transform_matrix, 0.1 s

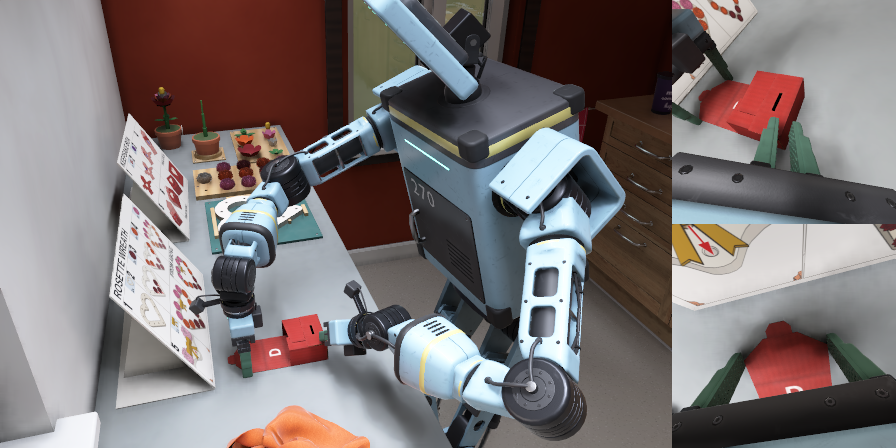R 533 -34 12, 0 0 -100, -15 -99 0, 99. L 363 35 58, 26 -76 -60, -94 -7 -32, 15. Base. Camera 702 913 860, -33 -81 -49, -92 39 -2
right matrix: 0.989 -0.147 0.001 0.533 -0.147 -0.989 0.000 -0.034 0.001 0.000 -1.000 0.012; gripper: 0.099
left matrix: -0.206 -0.944 0.257 0.363 -0.645 -0.067 -0.761 0.035 0.736 -0.323 -0.595 0.058; gripper: 0.015
base: 0.000 0.000 0.000

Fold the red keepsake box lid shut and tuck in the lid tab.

right matrix: 0.984 -0.147 0.098 0.531 -0.146 -0.989 -0.016 -0.034 0.100 0.001 -0.995 0.019; gripper: 0.095
left matrix: -0.196 -0.948 0.252 0.363 -0.655 -0.065 -0.753 0.036 0.730 -0.312 -0.608 0.053; gripper: 0.014
